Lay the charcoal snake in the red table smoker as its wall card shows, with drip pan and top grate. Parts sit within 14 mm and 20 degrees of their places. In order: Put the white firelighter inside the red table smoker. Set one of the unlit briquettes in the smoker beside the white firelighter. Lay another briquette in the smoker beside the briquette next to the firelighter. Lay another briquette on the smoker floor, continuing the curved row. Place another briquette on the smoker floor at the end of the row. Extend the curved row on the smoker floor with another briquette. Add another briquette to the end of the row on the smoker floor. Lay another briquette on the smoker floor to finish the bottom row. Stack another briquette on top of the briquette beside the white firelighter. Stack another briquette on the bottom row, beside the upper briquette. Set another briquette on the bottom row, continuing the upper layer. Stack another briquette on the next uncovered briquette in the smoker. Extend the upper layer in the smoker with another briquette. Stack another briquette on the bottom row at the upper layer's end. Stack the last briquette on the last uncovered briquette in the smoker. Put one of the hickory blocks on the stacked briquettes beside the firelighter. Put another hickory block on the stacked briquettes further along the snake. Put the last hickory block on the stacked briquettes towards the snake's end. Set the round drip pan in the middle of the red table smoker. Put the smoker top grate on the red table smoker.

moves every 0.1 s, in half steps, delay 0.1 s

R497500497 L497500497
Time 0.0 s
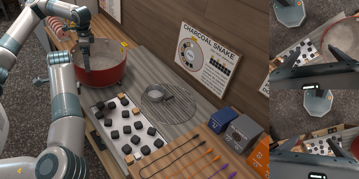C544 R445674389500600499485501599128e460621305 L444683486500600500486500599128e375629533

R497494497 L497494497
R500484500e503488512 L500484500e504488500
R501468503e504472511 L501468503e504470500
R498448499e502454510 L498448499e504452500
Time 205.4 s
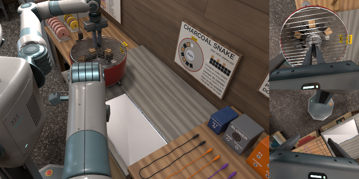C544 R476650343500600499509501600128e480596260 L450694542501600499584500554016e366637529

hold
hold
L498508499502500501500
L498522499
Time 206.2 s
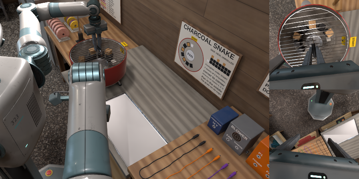C544 R476650343500600499509501600128e480595260 L450700543500600500584500554016e366637529

L495516496
L495516496e502508501
hold
hold
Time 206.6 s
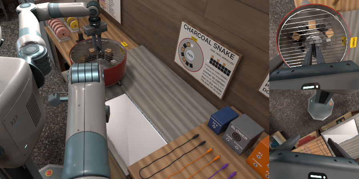C544 R476650343500600500509500600128e480596260 L450700543501600501584499554016e365638529

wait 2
L495508496
L497500497
L497496497
L497492497
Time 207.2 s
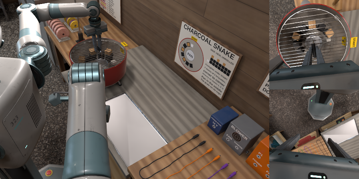C544 R476650343500600499509501600128e480596260 L450701543501600501584499554016e366638529

L498490499
hold
hold
hold
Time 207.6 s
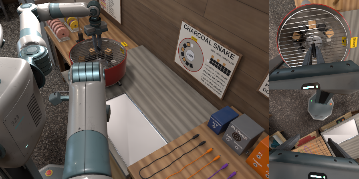C544 R476649343500600499509501600128e480596260 L450700543500600500584500554016e366638529

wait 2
L498494499
hold
L499496502
L500498500
L498502499
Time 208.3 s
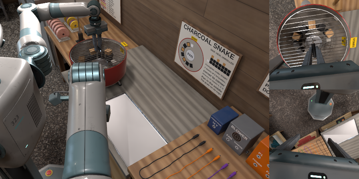C544 R476649343500600499509501600128e480596260 L450700543500600500584500554016e366637529

L497504497
L497506497
L497504497
L497502497
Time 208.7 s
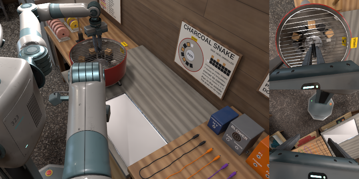C544 R476649343500600499509501600128e480596260 L450702543500600501584500554016e366637529

L497500497
hold
L497498497
L497496497498500499500
hold
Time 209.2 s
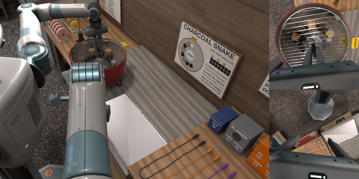C544 R476650343500600499509501600128e480596260 L450703543500600501584500554016e366637529

L499496497
hold
L499498497500500500524
hold
hold
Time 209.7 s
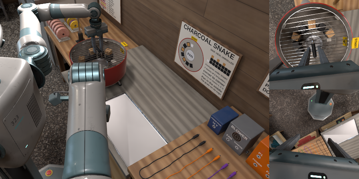C544 R476649343500600499509501600128e480596260 L450703543500600500584500554040e366637529

hold
L498496499
L498480499
L499460497e502502501
Re502502501 L497426497e505498502
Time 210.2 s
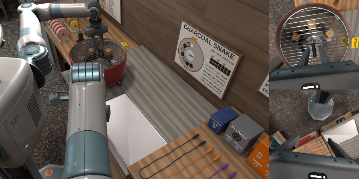C544 R476650343500600499509501600128e480596260 L450701543500600500584500554040e366637529

L495402496e508478501
L490392483e503448499
L483396464e492424492
L473410438e475414482
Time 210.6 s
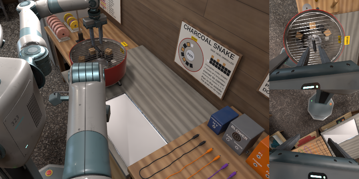C544 R476649343500600499509501600128e480596260 L449684541500600500584500554040e366631529

L466424419e464428477
L467442422e467438476
L474460436e472446479
L483476460e480460485
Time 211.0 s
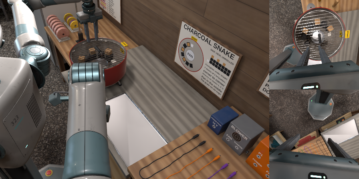C544 R476650343500600499509501600128e480596260 L444674529500600501584499554040e360619525

hold
hold
hold
hold
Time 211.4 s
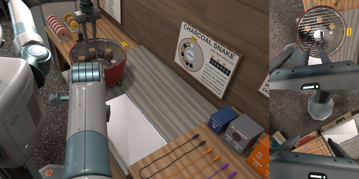C544 R476650343500600499509501600128e480596260 L443673527500600500584500554040e359617524

hold
hold
hold
hold
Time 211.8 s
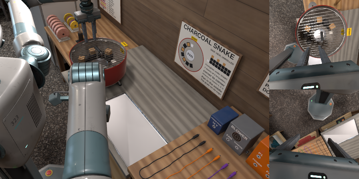C544 R476650343500600499509501600128e480596260 L443673527500600500584500554040e359617524

hold
hold
hold
hold
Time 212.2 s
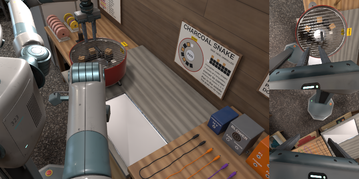C544 R476650343500600499509501600128e480596260 L443673527500600500584500554040e359617524

done
